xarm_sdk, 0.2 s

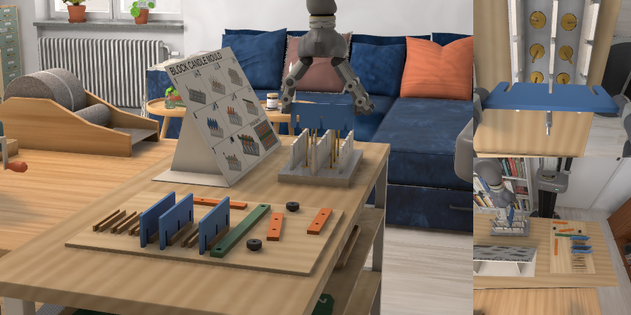R 515 -175 944, -2 0 -100, -99 -17 2, 140, tips 0 -83 177, 30 106 172, 0 80 180, -30 106 172. Camera -26 1428 1264, 41 -87 -26, -90 -43 -1
arm.set_servo_cartesian([515.1, -174.9, 943.9, 178.7, 0.4, -80.3])
arm.set_gripper_position(779)
arm.move_thumb(0.0, -83.0, 176.9)
arm.move_index(30.3, 105.7, 171.8)
arm.move_middle(0.0, 79.8, 179.5)
arm.move_ring(-30.3, 105.7, 171.8)

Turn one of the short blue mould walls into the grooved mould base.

arm.set_servo_cartesian([514.9, -178.1, 926.2, 179.0, -0.3, -80.7])
arm.set_gripper_position(695)
arm.move_thumb(0.0, -58.2, 182.1)
arm.move_index(30.3, 107.1, 171.2)
arm.move_middle(0.0, 37.6, 182.6)
arm.move_ring(-30.3, 107.1, 171.2)
